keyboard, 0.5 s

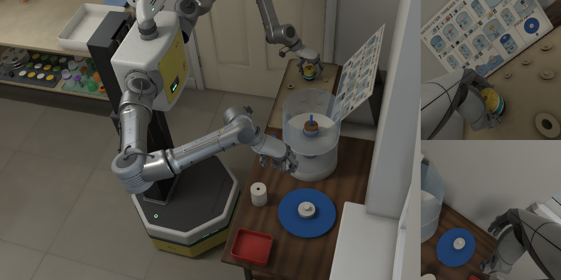R 45 1282 942, 0 100 0, 95 0 -32, 66, tips 12 10 134, 26 92 136, 7 91 135, -11 44 71. L 244 1588 1667, 2 100 -1, -95 3 32, 42, tips 14 -20 134, 26 -79 135, 7 -78 135, -11 -46 60. Base. Camera 2382, -10 76 64, 99 13 0

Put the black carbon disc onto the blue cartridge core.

R> d21 f1 w37 x5 thumb 0 2 0 middle 0 -2 0 L> f2 z2 thumb -1 12 2 index 2 -8 1 middle 0 -6 1
